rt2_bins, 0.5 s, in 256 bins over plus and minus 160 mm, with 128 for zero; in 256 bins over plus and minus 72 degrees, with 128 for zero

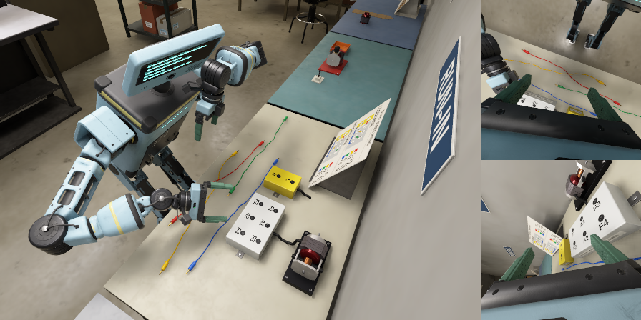R 525 -201 145, 80 56 -21, 10 -47 -88, 110. L 357 -54 290, -13 -16 -98, -11 98 -15, 110. Base. Camera 819 -666 929, -32 61 -72, 87 49 2

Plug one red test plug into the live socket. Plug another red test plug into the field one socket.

0 128 128 128 128 128 128 0 124 125 124 102 163 151 0 128 128 128
